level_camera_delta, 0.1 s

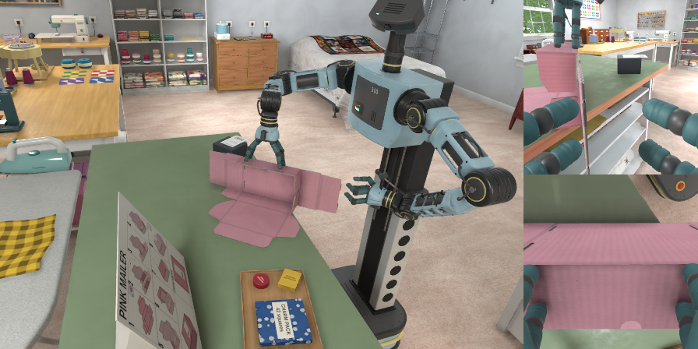R 35 625 1218, -5 99 -13, 93 0 -37, 112, tips 19 -66 131, 19 66 131, -19 66 131, -19 -66 131. L 336 673 1140, -82 1 58, 58 3 82, 44, tips 19 30 114, 19 -30 114, -19 -30 115, -19 30 115. Base. Camera 1655, 2 49 87, 100 -4 0

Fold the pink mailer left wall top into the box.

R500509500500500500490t501508502i500490503m500498500r500501500 L512501535500501500499t500500500i500500500m500500500r500500500 B500500500
